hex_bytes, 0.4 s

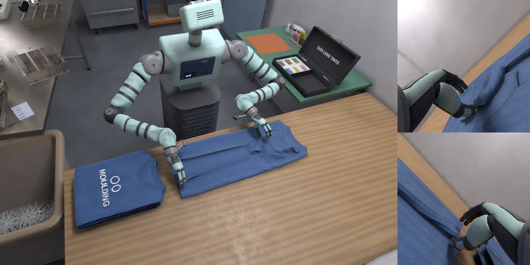R -47 952 551, 16 88 -44, 31 -47 -83, 40, tips 13 13 104, 18 65 105, 3 66 105. L 362 937 810, 36 83 -43, -54 56 63, 40, tips 13 -13 104, 18 -66 105, 4 -65 106. Base. Camera 985, 2 75 66, 100 -3 0

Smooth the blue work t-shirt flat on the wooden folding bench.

8318267E28C580A8047F78008008008008008008008008008DE7517726C190D9B159980084E8018017B18007FF7A57FF800800800
